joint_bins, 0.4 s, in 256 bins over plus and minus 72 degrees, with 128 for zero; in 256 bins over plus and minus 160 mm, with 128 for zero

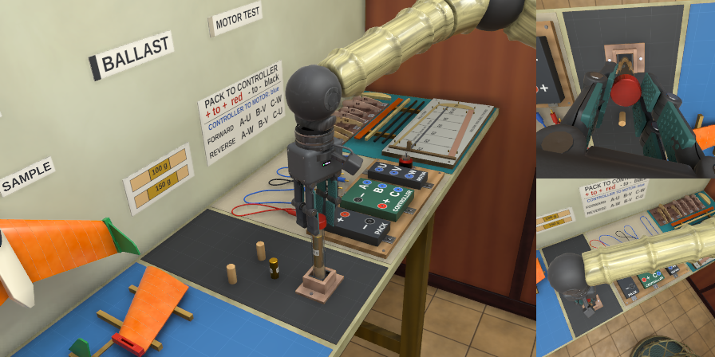R joints 117 -15 82 81 -62 -81 95, 533 427 1026, 1 0 -100, 5 100 0, 31. Torso joints 553. Camera -6 927 1518, 70 -52 -49, -63 -77 -8

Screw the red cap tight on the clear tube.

131 127 125 128 132 131 166 66 128
